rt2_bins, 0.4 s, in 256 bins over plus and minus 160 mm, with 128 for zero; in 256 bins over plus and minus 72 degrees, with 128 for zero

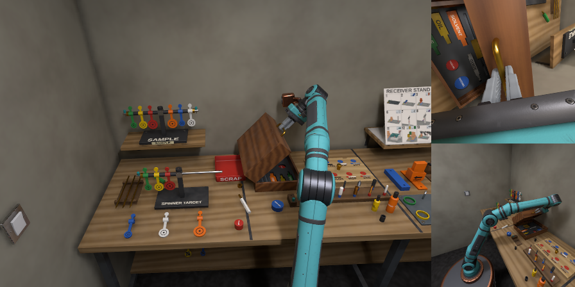R 678 -452 275, 32 58 -75, 36 66 66, 10. Base. Camera -215 453 939, 74 -42 -52, -51 -86 -4

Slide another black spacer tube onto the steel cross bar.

0 109 94 84 138 122 128 255 128 128 128
